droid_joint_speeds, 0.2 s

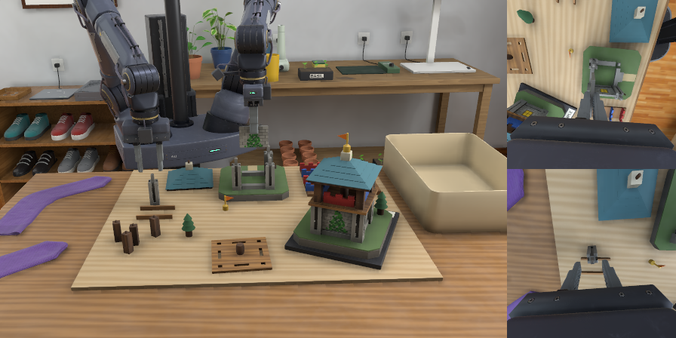R joints -13 30 -10 96 -18 57 29, 482 -202 120, 0 0 -100, 25 97 0, 39. L joints -25 41 -4 70 -17 77 97, 536 62 202, 0 1 -100, -94 35 0, 5. Torso joints 490. Base. Camera 1653 -374 588, -86 33 -38, 37 93 -2

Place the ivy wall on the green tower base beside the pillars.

[0.01, 0.01, 0.00, 0.01, 0.00, -0.02, 0.00, 0.64, -0.01, 0.05, 0.00, 0.04, 0.00, -0.08, 0.03, 1.00, 0.000, 0.000, 0.000, 0.00]
